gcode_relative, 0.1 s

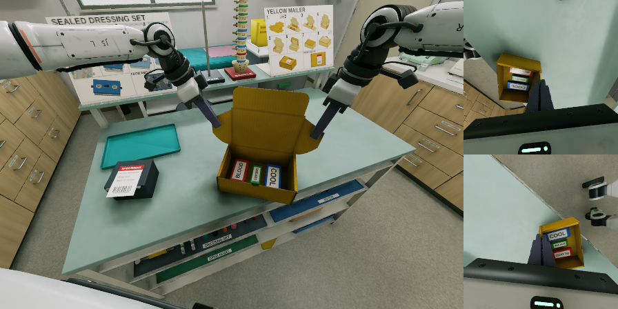R 586 -142 192, 7 12 -99, -90 45 -1, 2. L 588 165 183, 20 -40 -90, 91 42 1, 2. Base. Camera 148 17 506, 68 15 -72, 21 -98 0

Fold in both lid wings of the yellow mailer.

T1 G91 G1 X-5.0 Y2.9 Z-0.3 A0.1 B-0.1 C-6.4 S0.0
T2 G91 G1 X-4.3 Y-3.0 Z-0.1 A-0.1 B0.0 C6.2 S0.0
